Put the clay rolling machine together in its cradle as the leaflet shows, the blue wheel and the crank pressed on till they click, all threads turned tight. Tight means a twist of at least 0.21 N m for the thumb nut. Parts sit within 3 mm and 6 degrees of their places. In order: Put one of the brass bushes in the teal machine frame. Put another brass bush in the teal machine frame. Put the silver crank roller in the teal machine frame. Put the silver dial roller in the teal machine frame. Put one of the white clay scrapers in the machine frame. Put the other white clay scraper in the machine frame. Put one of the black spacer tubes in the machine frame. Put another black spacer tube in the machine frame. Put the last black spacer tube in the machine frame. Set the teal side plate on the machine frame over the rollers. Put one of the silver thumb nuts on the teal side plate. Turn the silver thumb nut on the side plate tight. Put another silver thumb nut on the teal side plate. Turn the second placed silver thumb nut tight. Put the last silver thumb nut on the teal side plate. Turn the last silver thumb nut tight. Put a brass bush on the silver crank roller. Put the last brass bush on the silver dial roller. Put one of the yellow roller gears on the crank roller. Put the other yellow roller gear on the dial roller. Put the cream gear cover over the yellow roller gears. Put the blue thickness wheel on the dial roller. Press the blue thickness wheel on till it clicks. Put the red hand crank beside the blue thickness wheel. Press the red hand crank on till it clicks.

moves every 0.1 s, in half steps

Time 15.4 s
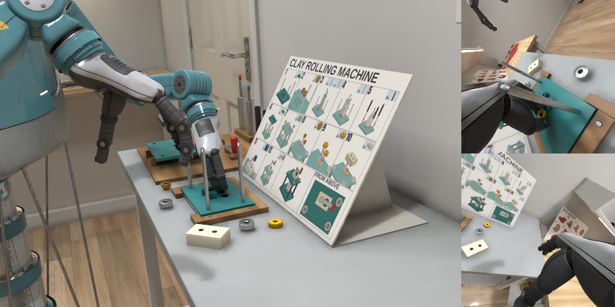C518 R466549403500600500598500481096t515488623i521606624m504606625e390535370 L486592489522597504484500599015t515469625i523438625m507439625e423546560

L500506500
Lt500488497
L499504498t501487496i500504499m499507497
Lt501485496i500505499m499508497
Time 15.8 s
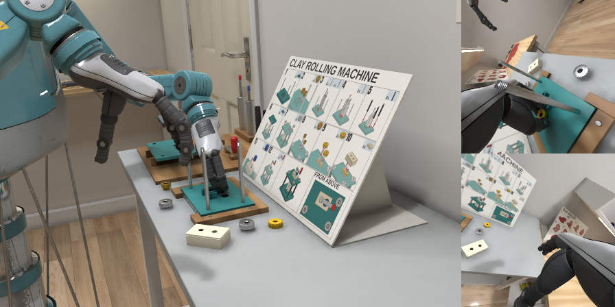C518 R466549403500600500598500481096t515488623i521606624m504606625e390535370 L487593489522597504484500599015t515469625i524438625m507440625e423546560

L500500500t501484495
hold
Li499505498
hold
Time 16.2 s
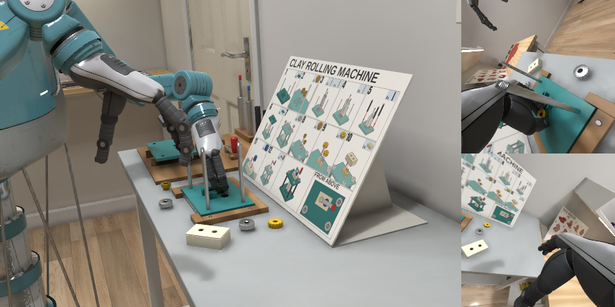C518 R466549403500600500598500481096t515488623i521606624m504606625e390536370 L487593489522597504484500599014t515469625i524438625m506440625e423546560

hold
hold
Lt501486496
Lt500493498i500502499m500504498
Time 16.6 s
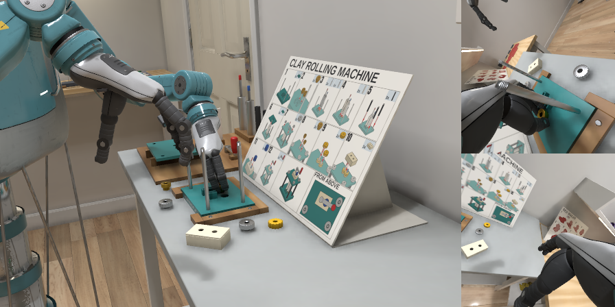C518 R466549403500600500598500481096t515488623i521606624m504606625e390535370 L486593489522597504484500599015t515469625i524438625m506440625e423546560

Lt500501500i500499500m500499500
hold
Lt500501500i500498500m500498500
Lt500501500i500497500m500498500
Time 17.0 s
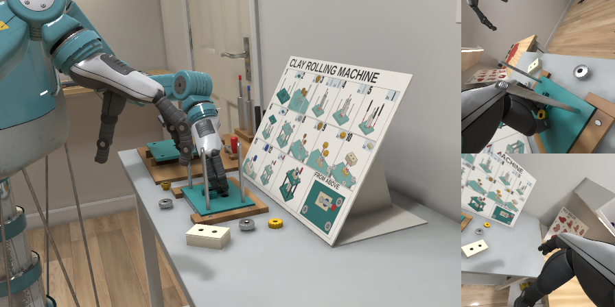C518 R466549403500600500598500481096t515488623i521606624m504606625e390535370 L486593489522597504484500599019t515472625i524438625m506438625e423546560

Lt500502500i500495501m500497500
Li500494501m500497500
Li501493501
Li501493501
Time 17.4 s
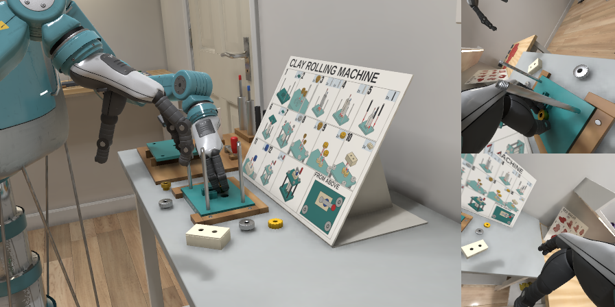C518 R466548403500600500598500481096t515488623i521606624m504606625e390535370 L487593489522597504484500599022t515473625i523436625m507435625e423546560

Li501493501
L499488498i501493501
L497466499i501492501
L498456505500492500500
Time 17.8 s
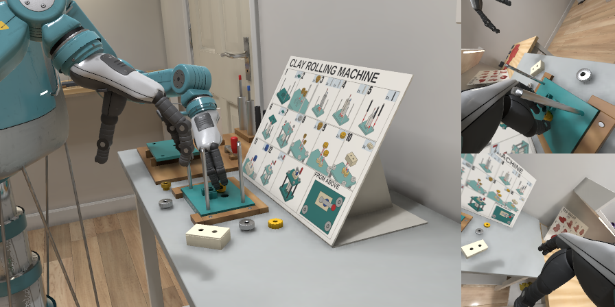C518 R466549403500600500598500481096t515488623i521606624m504606625e390536370 L486588489522597504483500599026t515473625i524429626m507435625e423545561

L499462515500480500500i500501500m500499500
L499474524498472501500i500505500
L497482531498466501500
L498486533498462501500
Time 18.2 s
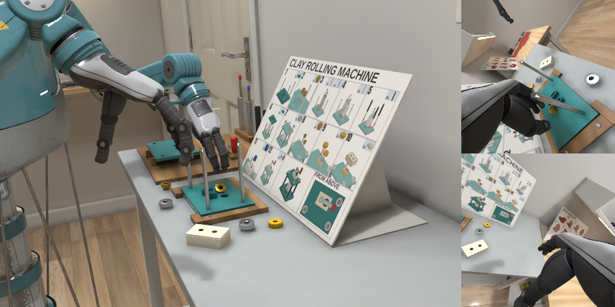C518 R466549403500600500598500481096t515488623i521606624m504606625e390535370 L486583495520598507462501592025t515473625i524433626m507434625e419546564

L495488532498462501500t500499500
L493488531499462503500
L487488528499462503500
L484490525498462501500
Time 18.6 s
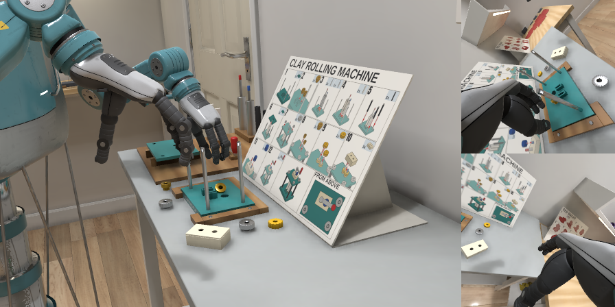C518 R466549403500600500598500481096t515488623i521606624m504606625e390535370 L483580502516598511437502578024t515473625i524434626m507434625e412549564

L482490520500462500500
L480492514500462500500
L478492510498462501500
L476492509498462501500
